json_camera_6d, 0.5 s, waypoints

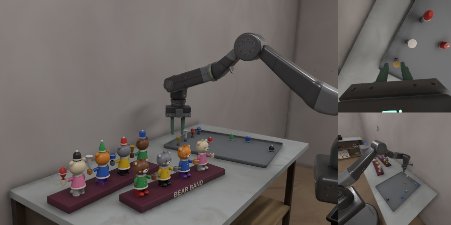R 37 88 1474, -3 98 20, 100 1 10, 33. Base. Camera 458, 2 -98 -21
{"arm": {"position": [0.037, 0.088, 1.474], "rotation": [-0.096, -0.206, 0.974, 0.995, 0.005, 0.099], "gripper": 0.033}, "base": [0.000, 0.000, 0.000]}

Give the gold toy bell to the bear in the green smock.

{"arm": {"position": [0.043, 0.105, 1.473], "rotation": [-0.096, -0.206, 0.974, 0.995, 0.005, 0.099], "gripper": 0.033}, "base": [0.000, 0.000, 0.000]}
